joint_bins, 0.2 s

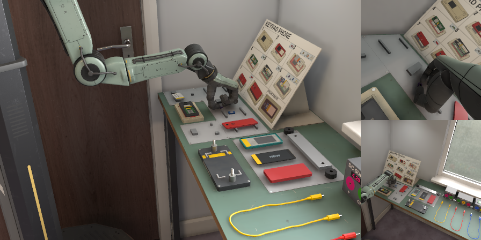R joints 26 6 89 12 -60 -21, 587 -186 -1, 0 0 -100, 99 -14 0, 4, tips 23 40 129, 24 74 131, 8 52 90, -13 48 80. Torso joints 721. Camera -404 -1189 667, 55 70 -45, 77 -64 -4

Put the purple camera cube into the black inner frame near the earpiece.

128 128 127 128 129 128 10 128 128 128 128 128 128 128 128 128 128 128 128 128
